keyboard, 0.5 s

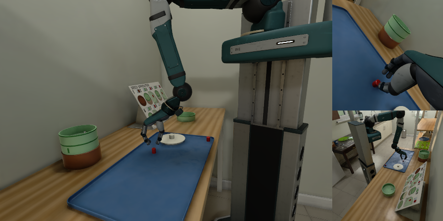R -68 271 649, -6 100 1, -99 -6 10, 21, tips 15 29 124, 24 65 125, 7 64 125. Base. Camera 327, -1 22 98, 100 5 0

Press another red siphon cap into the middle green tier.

> f15 s1
